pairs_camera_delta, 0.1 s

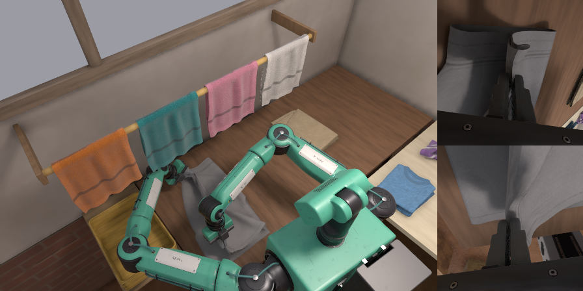R 17 381 1212, 20 77 60, 80 -49 36, 3. L -134 133 1469, 58 14 80, 55 -80 -26, 5. Base. Camera 1258, -4 -65 -76

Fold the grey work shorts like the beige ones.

R: position x=-6 y=+12 z=+6 rotation rx=-0.1 ry=-0.1 rz=+0.2 grip=+2 | L: position x=-4 y=+6 z=+4 rotation rx=-0.2 ry=-0.7 rz=+0.6 grip=-2 | base forward=+0 left=+0 turn_left=+0.0
